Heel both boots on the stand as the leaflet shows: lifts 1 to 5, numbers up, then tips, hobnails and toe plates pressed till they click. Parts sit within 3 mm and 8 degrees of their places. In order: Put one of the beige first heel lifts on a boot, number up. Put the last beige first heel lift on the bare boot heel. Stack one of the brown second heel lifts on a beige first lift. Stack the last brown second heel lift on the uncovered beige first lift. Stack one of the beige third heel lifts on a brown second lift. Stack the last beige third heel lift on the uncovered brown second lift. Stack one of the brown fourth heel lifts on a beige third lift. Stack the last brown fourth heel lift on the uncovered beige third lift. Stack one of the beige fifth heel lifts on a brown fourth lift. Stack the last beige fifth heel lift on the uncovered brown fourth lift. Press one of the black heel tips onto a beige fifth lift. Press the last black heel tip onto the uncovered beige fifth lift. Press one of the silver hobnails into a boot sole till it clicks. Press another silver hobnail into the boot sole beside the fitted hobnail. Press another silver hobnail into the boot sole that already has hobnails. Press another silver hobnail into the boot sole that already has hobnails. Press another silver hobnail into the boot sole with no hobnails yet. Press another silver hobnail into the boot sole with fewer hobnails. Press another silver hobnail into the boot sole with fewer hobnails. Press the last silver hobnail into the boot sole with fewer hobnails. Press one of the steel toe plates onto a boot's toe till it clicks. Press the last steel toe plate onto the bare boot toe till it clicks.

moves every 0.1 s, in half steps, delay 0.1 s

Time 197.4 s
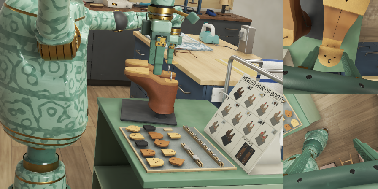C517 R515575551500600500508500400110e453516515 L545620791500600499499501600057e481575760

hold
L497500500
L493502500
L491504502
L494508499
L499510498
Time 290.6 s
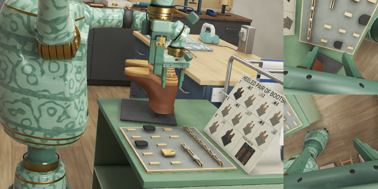C517 R515575551500600500508500400110e453516515 L542628695500600501410500457060e496569747

L496542400499432498500
L496546402499432498500
L496552405499432498500
L496558410499432498500
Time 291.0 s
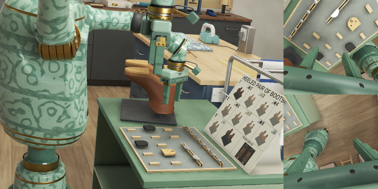C517 R515575551500600500508500400110e453516515 L542638673500600501442501418060e507572732

L497564414499432498500
L499572423499434498500
L497578434499436498500
L498574454499442498500
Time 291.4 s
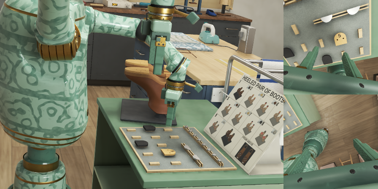C517 R515575551500600500508500400110e453516515 L541653655499600501490500401060e513579716

L499564473500452497500
L500548487499462498500
L499532496499474498500
L500516500499488498500
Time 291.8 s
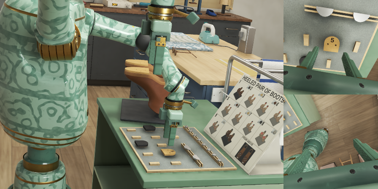C517 R515575551500600500508500400110e453516515 L541665649499600500524500403060e513585710

hold
hold
L500500500500500500500
L500512500
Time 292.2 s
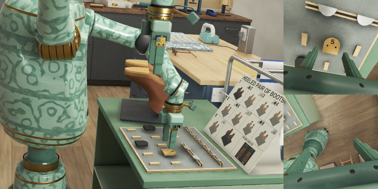C517 R515575551500600500508500400110e453516515 L541667649500600500527500404060e513585710

L500524500
L500528500
L500526500
L498522501
